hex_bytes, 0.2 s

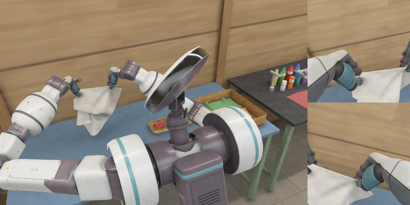R -285 697 1276, -43 89 16, -26 -29 92, 0, tips 19 49 153, 31 61 154, 6 63 154. L -464 696 1201, 21 88 43, 47 29 -83, 0, tips 22 -44 153, 31 -62 155, 8 -60 154. Base. Camera 1898, -2 55 84, 100 4 0

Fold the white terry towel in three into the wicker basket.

7D67F068F7A37DC80CFFF80080080080080080080080080090184670284D7FF804FFF800800800800800800800800800800800800
